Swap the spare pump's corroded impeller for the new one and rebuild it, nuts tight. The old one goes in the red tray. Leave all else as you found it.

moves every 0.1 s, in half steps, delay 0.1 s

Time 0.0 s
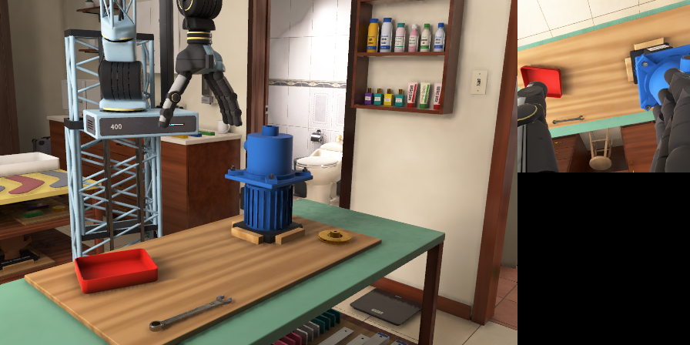C512 R459530548500600500586500551152t500408676i530590678m500590678r470590678e393397618

hold
B505500500
B516500500
B527500500
B528500500
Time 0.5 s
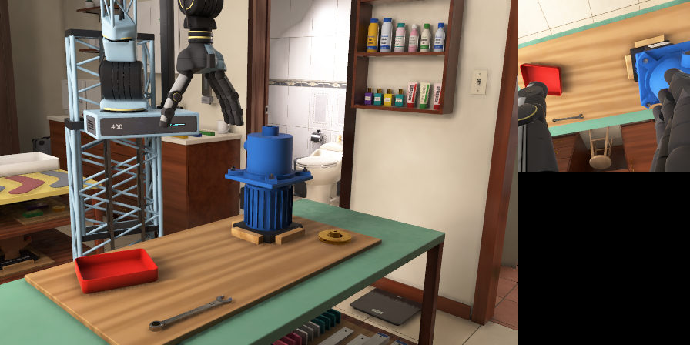C512 R461530545500600500586500551152t500408676i530590678m500590678r470590678e394397616

B517500500
hold
hold
hold
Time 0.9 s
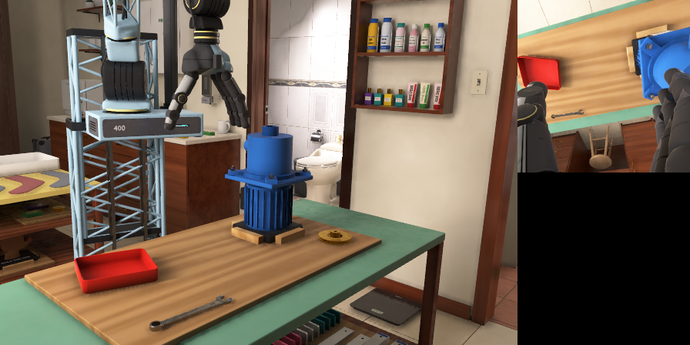C512 R464530540500600500586500551152t500408676i530590678m500590678r470590678e398397609

hold
hold
hold
hold
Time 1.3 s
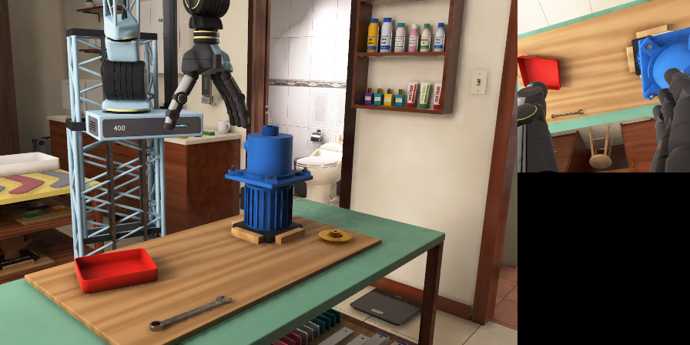C512 R464530540500600500586500551152t500408676i530590678m500590678r470590678e398397610

hold
Ri500504498r500504498
Ri500515493r500515493
Ri500522489r500522489
Ri500523487r500523487
